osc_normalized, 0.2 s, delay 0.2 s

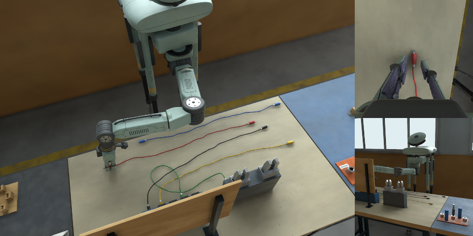R 543 -484 34, -1 -19 -98, -100 5 0, 34. Base. Camera 1176 -351 1099, -57 19 -80, 37 93 -4

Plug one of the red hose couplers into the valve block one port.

[-0.003, -0.002, -0.014, 0.000, 0.000, 0.000, 0.44, 0.000, 0.000, 0.000]
